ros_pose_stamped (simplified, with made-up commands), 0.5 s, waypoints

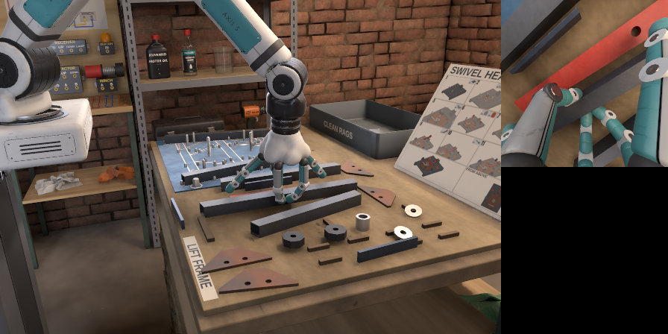R 553 -196 35, 1 14 -99, -1 -99 -14, 21, tips 0 -19 146, 110 -35 132, 8 16 146, -8 16 146, -109 -36 133. Base. Camera 245 -982 394, 27 90 -33, 95 -30 -4
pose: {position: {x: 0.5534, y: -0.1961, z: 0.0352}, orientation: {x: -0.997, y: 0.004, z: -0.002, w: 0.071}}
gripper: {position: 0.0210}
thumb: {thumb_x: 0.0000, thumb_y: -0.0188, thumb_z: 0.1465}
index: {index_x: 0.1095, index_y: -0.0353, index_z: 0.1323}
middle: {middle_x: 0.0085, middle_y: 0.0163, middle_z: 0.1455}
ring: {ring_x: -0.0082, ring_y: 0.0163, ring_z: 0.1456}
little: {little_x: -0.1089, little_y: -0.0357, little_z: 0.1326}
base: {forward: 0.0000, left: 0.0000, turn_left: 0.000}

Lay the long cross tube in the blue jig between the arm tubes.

pose: {position: {x: 0.5459, y: -0.1765, z: 0.1009}, orientation: {x: -0.997, y: -0.039, z: -0.003, w: 0.066}}
gripper: {position: 0.0060}
thumb: {thumb_x: 0.0000, thumb_y: 0.0102, thumb_z: 0.1255}
index: {index_x: 0.0984, index_y: -0.0317, index_z: 0.1406}
middle: {middle_x: -0.0003, middle_y: -0.0069, middle_z: 0.1312}
ring: {ring_x: 0.0001, ring_y: -0.0079, ring_z: 0.1305}
little: {little_x: -0.0983, little_y: -0.0320, little_z: 0.1406}
base: {forward: -0.0005, left: 0.0004, turn_left: 0.000}
